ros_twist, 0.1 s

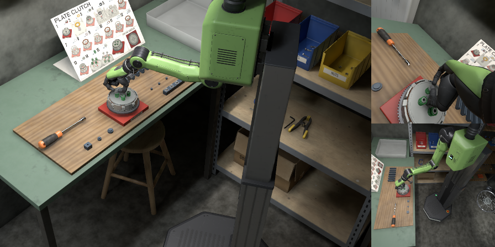R 503 -216 962, 0 0 -100, 99 -17 0, 4, tips 17 33 106, 20 60 108, 6 45 69, -10 41 61. Base. Camera -66 1304 2317, 13 -71 -69, -98 -21 4

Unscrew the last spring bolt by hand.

twist: {linear: {x: 0.000, y: 0.000, z: 0.000}, angular: {x: 0.00, y: 0.00, z: 0.00}}
gripper: {position: 0.000}
thumb: {thumb_x: -0.004, thumb_y: 0.028, thumb_z: -0.011}
index: {index_x: 0.006, index_y: -0.036, index_z: -0.010}
middle: {middle_x: 0.000, middle_y: 0.000, middle_z: 0.000}
ring: {ring_x: 0.000, ring_y: 0.000, ring_z: 0.000}
cmd_vel: {linear: {x: 0.000, y: 0.000}, angular: {z: 0.00}}
